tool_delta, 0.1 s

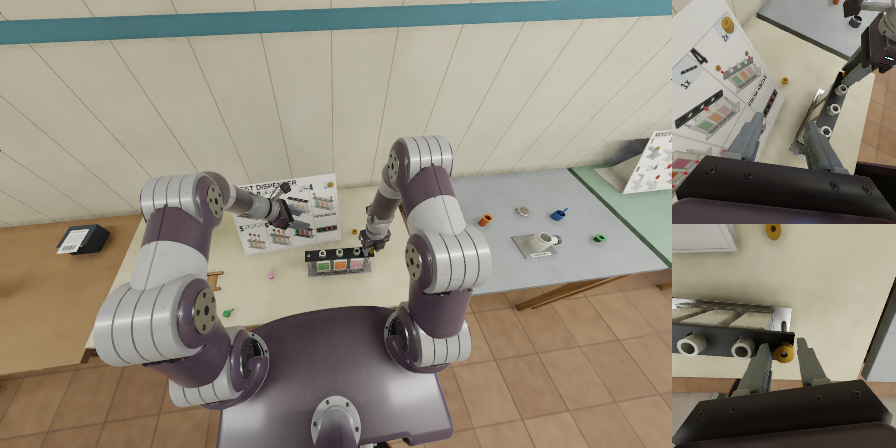R 129 740 392, 0 100 0, 94 0 34, 36. L -120 641 459, 61 74 28, 42 -1 -91, 56. Base. Camera 1716, 0 82 57, 100 0 0

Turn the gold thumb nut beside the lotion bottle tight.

R500499500500500499504 L500500500 B500500500
